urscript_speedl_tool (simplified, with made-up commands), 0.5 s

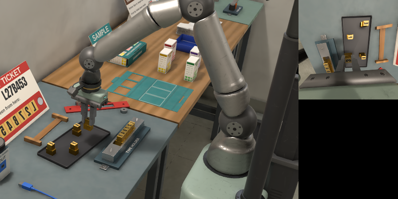R -111 896 1371, -1 100 0, -89 -1 46, 18. Camera 1006, 5 50 86, 99 -10 0

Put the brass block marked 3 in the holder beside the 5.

speedl(in_tool([-0.039, -0.185, 0.026, 0.00, 0.01, -0.14]), a=5)
rq_move(255)
